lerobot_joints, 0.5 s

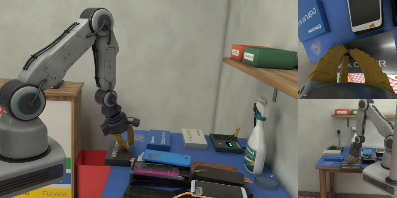R joints -2 41 136 -24 -130, 466 13 41, 46 1 -89, -67 -66 -35, 14. Torso joints 442. Camera -212 -814 508, 67 70 -24, 74 -67 7
{"j1.pos": -1.8, "j2.pos": 41.1, "j3.pos": 136.2, "j4.pos": -24.4, "j5.pos": -129.7, "grip.pos": 14, "t1.pos": 441.7}

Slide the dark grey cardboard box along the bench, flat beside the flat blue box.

{"j1.pos": -6.1, "j2.pos": 43.4, "j3.pos": 129.1, "j4.pos": -20.3, "j5.pos": -124.1, "grip.pos": 13, "t1.pos": 441.2}
